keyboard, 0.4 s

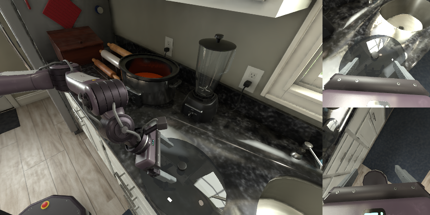R -397 251 -208, 43 90 7, -20 17 -97, 110. L 43 422 230, 67 74 1, 1 1 -100, 103. Camera 516, 2 66 75, 100 -4 0

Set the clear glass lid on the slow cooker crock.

L> d32 f35 w5 q2 x35
